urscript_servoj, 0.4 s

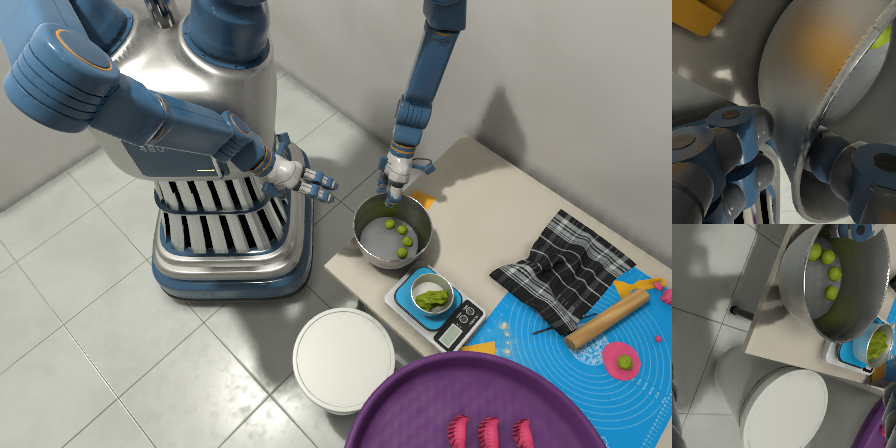R joints -28 91 17 114 6 -33 -51, 200 243 206, 2 58 -82, 32 77 55, 115, tips 0 -72 116, 15 70 117, -15 70 117. L joints 99 73 11 97 72 20 9, 131 448 75, 47 -20 -86, 88 7 47, 11, tips 0 18 116, 15 -14 119, -15 -17 118. Torso joints 6. Camera 736 310 1022, -49 0 -87, 2 100 0
servoj([-0.4821, 1.5857, 0.2905, 1.9885, 0.1133, -0.5782, -0.8837]) # right
rq_move(0) # right
set_thumb([0.000, -0.072, 0.116]) # right
set_index([0.015, 0.070, 0.117]) # right
set_middle([-0.015, 0.070, 0.117]) # right
servoj([1.7327, 1.2715, 0.1905, 1.7012, 1.2531, 0.3405, 0.1632]) # left
rq_move(231) # left
set_thumb([0.000, 0.018, 0.116]) # left
set_index([0.015, -0.014, 0.119]) # left
set_middle([-0.015, -0.017, 0.118]) # left
set_torso([0.006])

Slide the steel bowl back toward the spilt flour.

servoj([1.7320, 1.2712, 0.1899, 1.7013, 1.2526, 0.3410, 0.1643]) # left
rq_move(255) # left
set_thumb([0.000, 0.016, 0.116]) # left
set_index([0.015, -0.006, 0.119]) # left
set_middle([-0.015, -0.007, 0.119]) # left
